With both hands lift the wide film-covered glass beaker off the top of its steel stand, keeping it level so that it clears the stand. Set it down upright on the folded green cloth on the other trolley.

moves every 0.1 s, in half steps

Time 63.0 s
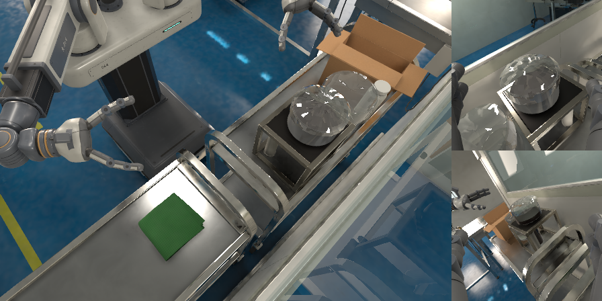C563 R454635330598507519515538409126t500425646i512574647m488574647e392632343 L561635406521529407405528487126t500575645i512426647m488426647e525622471

R499498501 L499498501
R508500500499498501500 L501500499501502501500
R526504498498496504500 L503502494504504502500
R547510497497494508500 L509506489507506504500
R562514496495492513500 L510508485510508504500
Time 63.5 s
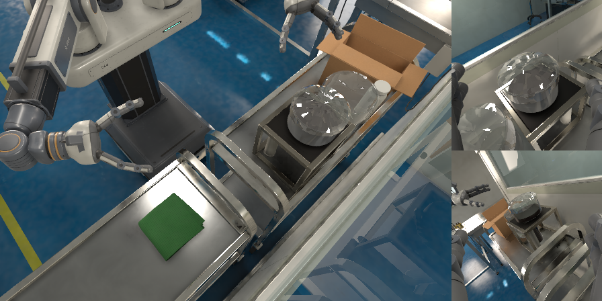C563 R460637329597511522516538409126t500425646i512574647m488574647e397632341 L563636404518533407404526491126t500575645i512426647m488426647e527621470

R578516498495488515500 L513510482511510506500
R591520499493486518500 L516512479514512506500
R600522501491486520500 L519512479517512509500
R605520505490486518500 L517512481517512509500
R604518511488486517500 L516512482517510509500
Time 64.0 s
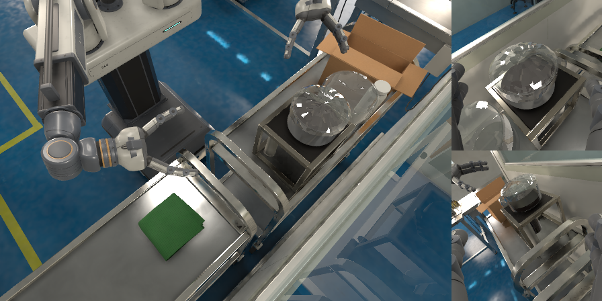C563 R485642330590528532522534409126t500425646i512574647m488574647e418629334 L567640399506546411402520504126t500575645i512426647m488426647e538617463

R604518517487486515500 L516512482517510509500
R604516519485486517500 L517512483517510509500
R604514522485486517500 L517510486517510509500
R604512528486486514500 L517508486518510507500
R603512532484488512500 L516508488518510507500
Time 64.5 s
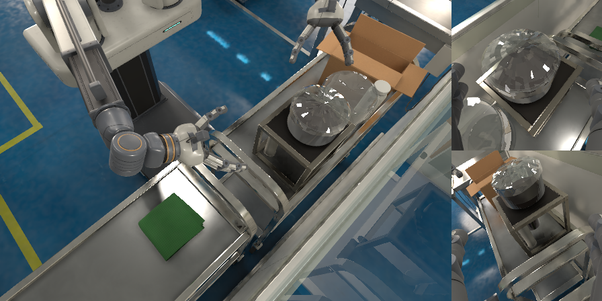C563 R508647335582542539529527408126t500425646i512574647m488574647e446624333 L570644395496557418402512514126t500575645i512426647m488426647e550613455

R601510536484488512500 L517508489517508509500
R601506539483486511500 L517506489518506510500
R599506543484486510500 L517504492518506507500
R598504545483486508500 L517504492518508507500
R594504549483488508500 L516502493517506509500
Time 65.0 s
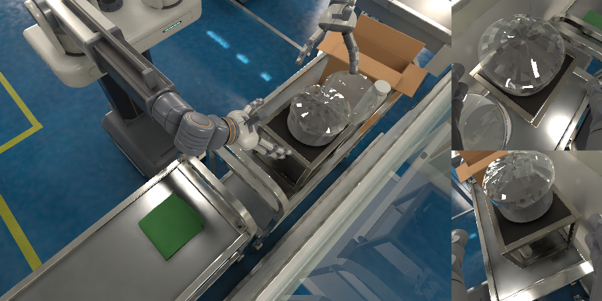C563 R537650346572557541539516409126t500425646i512574647m488574647e473620338 L575647393484570430402500522126t500575645i512426647m488426647e561609447

R591500552483488508500 L516500493517506509500
R581500550484490507500 L511500495517504506500
R570498544487490504500 L511500495513504505500
R554498537489492503500 L509498497510504504500
R540496531490494501500 L507498499508502503500
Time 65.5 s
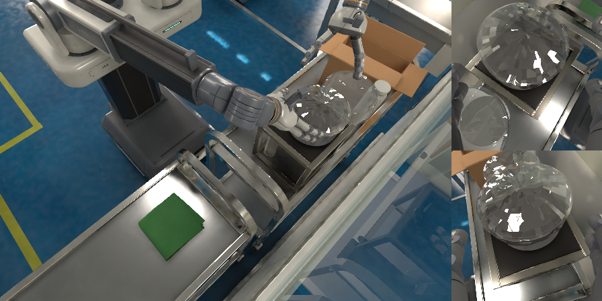C563 R555651357565565539546507412126t500425646i512574647m488574647e494616348 L579647391478576439404492525126t500575645i512426647m488426647e569606440

R524496519
R510496510 L500496500503500500500
R499498501500500500500
R497498500
hold
hold
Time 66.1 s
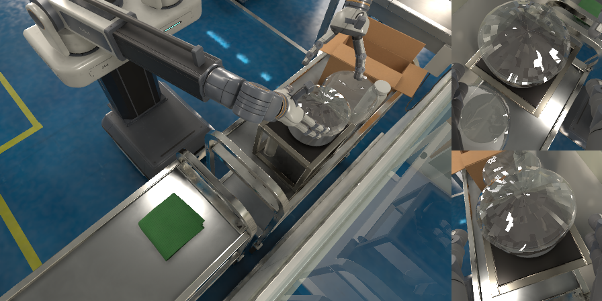C563 R557651359565565539547506412126t500425646i512574647m488574647e498615350 L579647391478577441404491525126t500575645i512426647m488426647e570605439

hold
R496496501 L496496501
R496494501 L496494501
hold
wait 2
R498512504 L497514500499502501500
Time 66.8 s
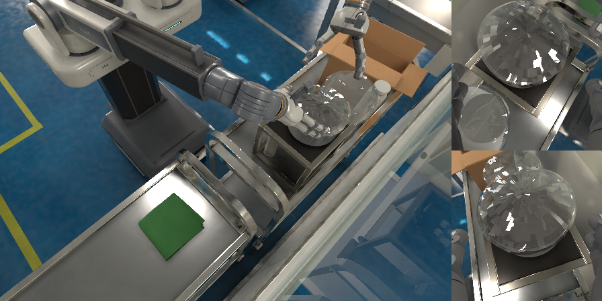C563 R557650359565565539547506412126t500425646i512574647m488574647e498615350 L579647391478577441404491525126t500575645i512426647m488426647e570605439

R500530506 L499534499
R501546507 L499552499
R501552507500502500500 L499558499501500501500
R501554507 L496556498
R504548507 L493550498
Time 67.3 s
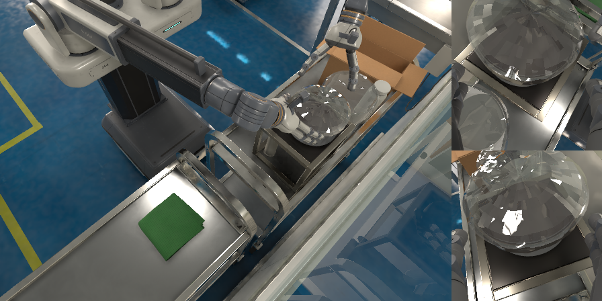C563 R557662360565565538546506412126t500425646i512574647m488574647e498625352 L579659391476577441404490526126t500575645i512426647m488426647e571616438

R511536509 L485536493
R518522513 L478522488
R522510515 L473508487
R522502515t500504500i500496500m500496500 L475502488t500496500i500504500m500504500
R520498512t500505500i500495500m500495500 L476498490t500495500i500505500m500505500
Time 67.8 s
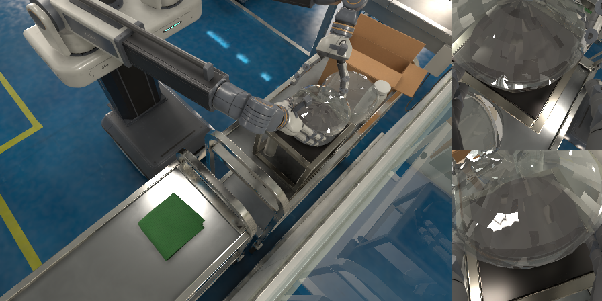C563 R562668363565565538546506412126t500426646i512573647m488573647e502630354 L574666388476577441404490526126t500574646i512427647m488427647e566621436

R517496512t500502500i500499500m500499500 L479496490t500498501i500502501m500502501
R511496509t500510504i500492503m500494502 L485496493t500496502i500505502m500503501
Rt500520506i500483506m500488504 Lt500496502
Rt500522506i500479506m500485504 Lm500503501
Rt500522505i500477506m500484504
